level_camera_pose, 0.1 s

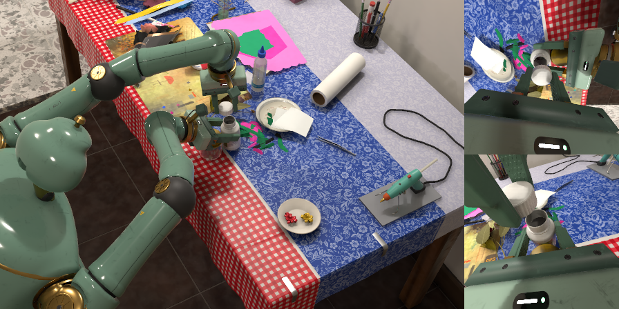R 77 1302 1218, 84 38 39, 43 -3 -90, 49. L 61 1223 1225, 12 99 3, -99 12 -12, 37. Camera 2128, 5 75 66, 100 -6 0
R519825555584538539543497410049 L515806556512599503401512488037

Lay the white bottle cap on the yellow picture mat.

R519826555583540538543497410042 L509804563511599502401511494031
